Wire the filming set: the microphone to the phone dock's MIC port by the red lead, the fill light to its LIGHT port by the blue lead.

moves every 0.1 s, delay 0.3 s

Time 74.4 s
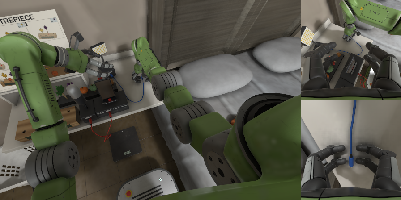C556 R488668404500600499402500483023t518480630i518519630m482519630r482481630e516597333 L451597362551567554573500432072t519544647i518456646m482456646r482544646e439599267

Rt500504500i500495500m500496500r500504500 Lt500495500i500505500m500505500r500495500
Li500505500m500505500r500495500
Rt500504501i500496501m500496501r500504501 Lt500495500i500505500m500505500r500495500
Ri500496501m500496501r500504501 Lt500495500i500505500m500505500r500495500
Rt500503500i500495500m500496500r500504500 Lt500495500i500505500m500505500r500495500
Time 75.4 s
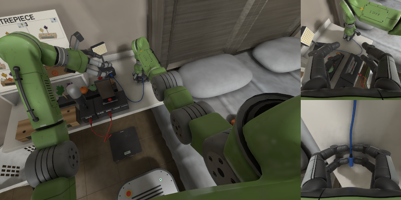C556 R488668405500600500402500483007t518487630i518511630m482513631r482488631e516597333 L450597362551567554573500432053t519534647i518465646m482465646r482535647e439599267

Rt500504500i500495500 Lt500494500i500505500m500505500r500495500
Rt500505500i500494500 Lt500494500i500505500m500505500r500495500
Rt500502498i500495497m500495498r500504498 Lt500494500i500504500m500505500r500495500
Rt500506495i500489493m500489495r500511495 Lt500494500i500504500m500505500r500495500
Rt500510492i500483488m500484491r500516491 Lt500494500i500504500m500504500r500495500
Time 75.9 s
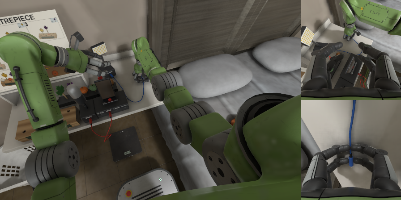C556 R488668405500600500401500483000t518492632i518507632m482513631r482487631e516597333 L450597362551567554573500432036t519525647i518473646m482473646r482527647e439599268

Rt500511493m500484491r500516491 Lt500494500i500504500m500504500r500495500
Rm500485491 Lt500494500i500504500m500504500r500495500
Lt500494500i500504500m500504500r500495500
Lt500494500i500504500m500504500r500495500
Lt500494500i500504500m500504500r500495500
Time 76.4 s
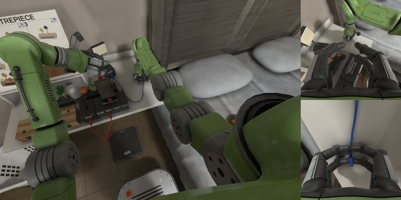C556 R488668405500600500401500483000t518493630i518506630m482510630r482489630e516597333 L450597362551567554573500432020t519515647i518479646m482479646r482520647e439599267

Lt500494500i500504500m500504500r500495500
Li500504500m500504500r500495500
Li500504500m500504500r500495500
Li500504500m500505500r500495500
Li500504500m500505500r500495500
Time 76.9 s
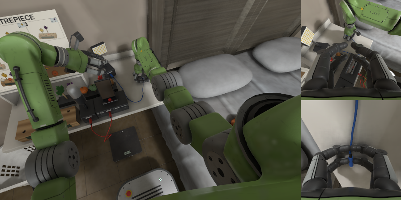C556 R488668405500600500401500483000t518493630i518506630m482511630r482489630e516597333 L450597362551567554573500432005t519506647i518485646m482485646r482513647e439599267

L500500499499500500500i500504500m500505500r500495500
Li500505500m500505500
R500498498500501500500 L501499499500500500500i500505500m500505500
R500488497 L501501499i500505500
R498475494 L501502499t500496498i500505498m500505498r500494497
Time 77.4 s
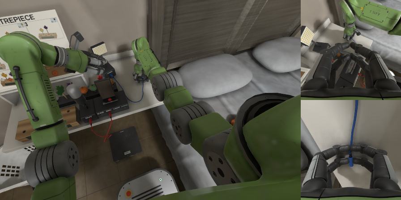C556 R488668405500600500401500483000t518493630i518506630m482511630r482489630e516597333 L450597362551567554573500432000t519505647i518490647m482491647r482506647e439599268

R496465488500498502500 L500502498m500505497r500493497
R494463481499497504500 L500502498
R492466472497497507500 L500502498t500495498i500505497m500506497r500493497
R489470464496496509500 L500503498
R488475458496495510500 L500503499i500505498
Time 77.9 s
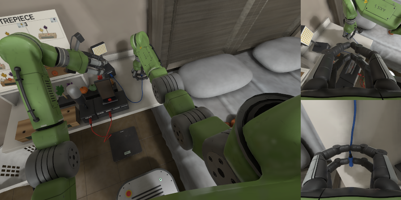C556 R487658401498600500402498482000t518493630i518506631m482511630r482489630e517597330 L451598362551567554573500431000t519505647i518492647m482493647r482506647e439599267

R488478456495495511500 L501503499
R489482454495495512500 L501502499
R491487453495494511500 L501502499t500497499m500505498
R494493452496495510500 L500502499i500505498
R495498453496496510500 L500503499t500497498r500494497
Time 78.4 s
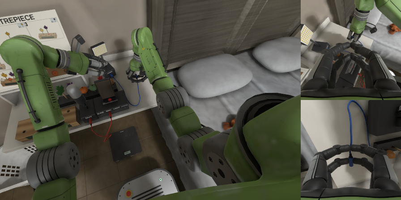C556 R481644382481598494405480476000t518493630i518506631m482511630r482489630e521601318 L450600362551567554573500432000t519504647i518492647m482493647r482505647e439600267

R496502454497496508500 L500503499
R496504458498497505500 L500503499
R495505462 L500503499r500495498
R495507465498499501500 L500503499
R495508468 L500502499m500504498
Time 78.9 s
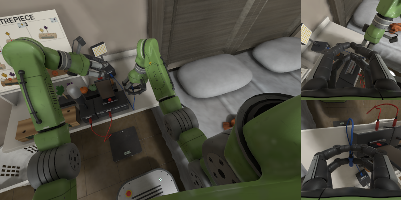C556 R478642361467594488411465470000t518493630i518506631m482511630r482489630e527610302 L450601362551567554573500431000t519504646i518492647m482493647r482505647e439601267

R496508471e505507479 L501502499t500497499
R496507473 L501502499i500504498
R496507477 L501502499
R497504485 L500502498
hold
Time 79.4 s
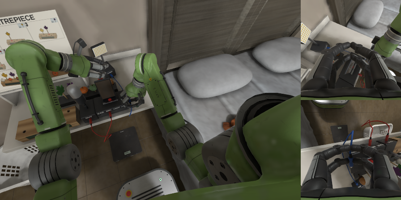C556 R475647342465593486412463470000t518493630i518506631m482511630r482489630e531616289 L450604362551567554573500431000t519504646i518492647m482493647r482505647e439602266

R500500499 Lr500496497
Lt500498498
Lm500504498r500496498
R501499499 L501499499
hold
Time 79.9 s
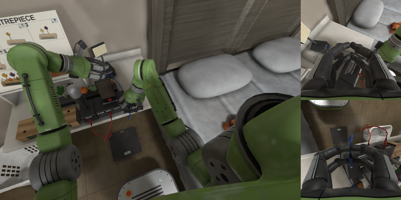C556 R474648338465593486412462470000t518493630i518506631m482511630r482489630e532618284 L450604362551567554573500432000t519504646i518492646m482493646r482505646e439603266

R501499498 L502498499
hold
hold
hold
R491503493
R481508486
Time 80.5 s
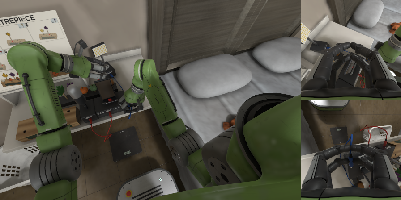C556 R474648337465593486412462470000t518493630i518506631m482511630r482489630e532618284 L451604362551567554573500432000t519505646i518492646m482493646r482506646e439603266

R477512484 Lm500503498
R479515485 Lr500496498
R484518488
R488520491
R492520494
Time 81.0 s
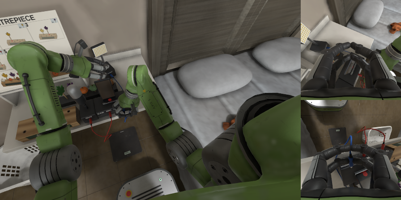C556 R467652333465593486412463470000t518493630i518506631m482511630r482489630e531621283 L451604362551567554573500432000t519505646i518492646m482493646r482506646e440603266

R494519496
R496511497
hold
hold
Li500503499
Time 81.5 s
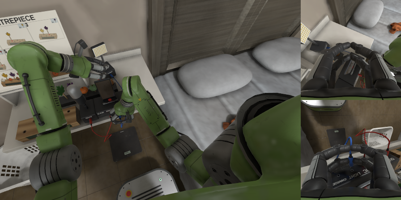C556 R462662329465593486412463470000t518493630i518506631m482511630r482489630e530626281 L451604362551567554573500432000t519505646i518492646m482492646r482505646e439603266

R501500500t500511493i500482487m500483489r500518489 L500501499
R500500503501499500500t500512491i500479485m500480487r500520487 L500507498500499500500
R499500506501497500500 L499513498
R498499508t500512491i500479484m500480486r500521486 L500512498
R498499507t500512492i500480485 L500507499
R498499507 L500504499
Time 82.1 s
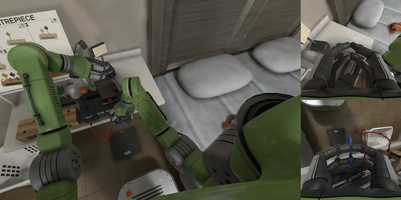C556 R461663329465593486413463469000t518494630i518506631m482511630r482489630e530627281 L450605362551567554573500432000t519505646i518492646m482492646r482505646e440603266

R498500505r500520487 L500504499
R499499503 L501507499
R500499502 L501511499
R499499504 L501513498
R498500507 L500514498r500498500
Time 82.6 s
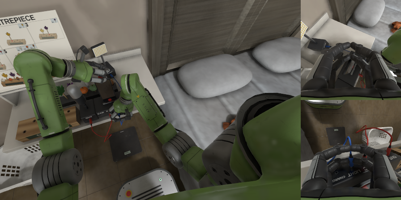C556 R460663333466593485413463467000t518494629i518505630m482511630r482490630e528626284 L450610362550567554573500432000t519505646i518492646m482492646r482505646e440606264

R496500511 L499513497m500504498
R495499513 L499513497m500505498r500501501
Lr500503502e500515501
L498512499
Lr500505503e499512501
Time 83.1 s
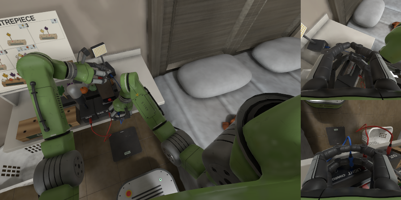C556 R459663336465593485413462467000t518494629i518505630m482511630r482490630e526625287 L450611362550566556573501432000t519505646i518492646m482489647r482500643e439607264

Lm500507498
Lr500506503
hold
R500499502 L497512501
R501499499 L497512503
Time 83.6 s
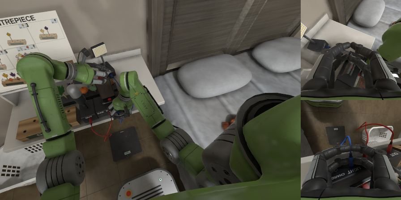C556 R458663337465593485413463467000t518494629i518505630m482511630r482490630e525625288 L451611362550566556573502432000t519505646i518492646m482487647r482498641e439609265

R501500498 Lm500506498
R501500497
L499512501m500504498
hold
hold
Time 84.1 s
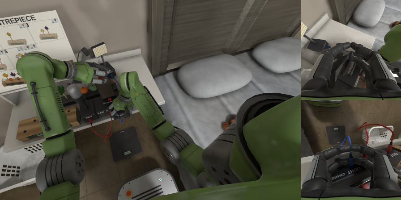C556 R459663337465593486413463467000t518494629i518505630m482511630r482490630e526625287 L450611362550566555573501432000t519505646i518492646m482490646r482502641e440609265

hold
Rt500510493i500483487m500482489r500518489 Lt500499500i500502499m500501499r500505504
Rt500499499i500497495m500494495r500506495 L499509500499500501500t500507501i500495500m500494500r500513505
Rt500487502i500513500m500508500r500491500 L500498500500498505500t500515501i500488501m500486501r500522506
R502498497t500482502i500519501m500513501r500486501 L501486497500496510500t500516500i500486501m500485501r500524505
R506488496503500501500t500482502i500521501m500514501r500485501 L504475485501494517500m500490501r500523505e512493496
R513476494507501502500t500491500i500512500m500509501r500491501 L505470470503492523500i500495500m500496500r500510501e518496487
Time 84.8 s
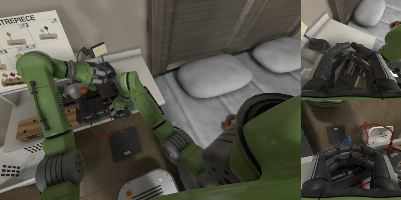C556 R459662336466593486413463467000t518492629i518506630m482512630r482489630e526625287 L450611362549567555574502432003t519509646i518490646m482487646r482503642e440609265

R521465484511503503500t500498499i500504499m500503500r500497500 L506479455504490527500t500501500m500500499r500501500
R527460474515504504500 L505489448504490527500m500501500r500497500
R529460468518503505500i500499500 L503496454502492521500m500502500
R528461468518503505500t500501500 L501498466501495514500t500499500i500501500
R523469474513503503500 L499500482500497507500r500498500
